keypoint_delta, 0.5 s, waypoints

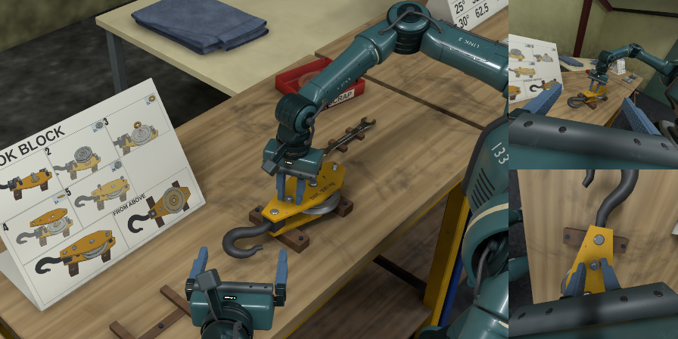R 73 909 1033, -2 100 1, -94 -2 35, 28. L -18 735 693, 13 7 99, 99 -7 -12, 110. Base. Camera 996, 0 63 78, 100 0 0

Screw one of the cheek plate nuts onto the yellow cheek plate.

R500500500491500550512501449 L500500500 B500500500
